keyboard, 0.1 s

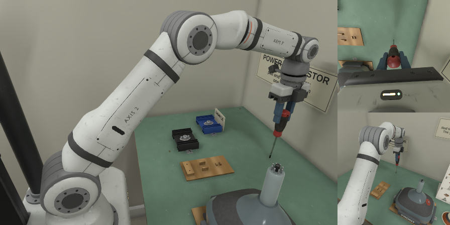R 372 352 612, 0 100 -1, 94 0 34, 32. Camera 1285, -1 47 88, 100 1 0

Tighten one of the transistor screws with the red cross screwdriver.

> a1 r1 w2 x3
